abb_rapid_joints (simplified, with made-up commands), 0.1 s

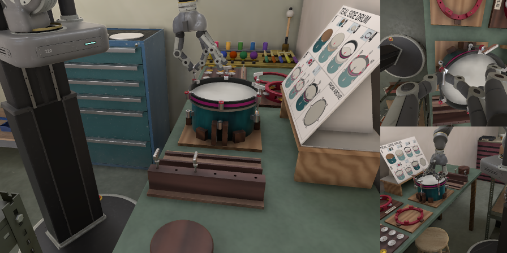R joints -45 24 14 123 -27 33 35, 321 383 202, 9 5 -99, 86 49 10, 2, tips 0 -14 175, 30 103 174, 0 11 177, -30 95 176. Torso joints 891. Base. Camera 954 -342 468, -59 65 -47, 75 66 -2
MoveAbsJ [-44.8,24.5,14.2,123.4,-26.7,33.5,34.9], v10, fine, tool0;
g_MoveTo 1.6;
Set_thumb [0.0,-13.6,175.3];
Set_index [30.3,102.7,173.6];
Set_middle [0.0,11.3,177.5];
Set_ring [-30.3,94.9,176.4];
Set_torso [891.5];
Set_base [0.0,0.0,0.0];

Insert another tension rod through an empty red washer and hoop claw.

MoveAbsJ [-45.3,25.4,13.6,123.5,-27.0,32.1,35.9], v80, fine, tool0;
g_MoveTo 0.0;
Set_thumb [0.0,-0.6,169.9];
Set_index [30.3,108.7,169.7];
Set_middle [0.0,-8.1,168.4];
Set_ring [-30.3,94.8,176.5];
Set_base [-0.1,0.0,0.0];
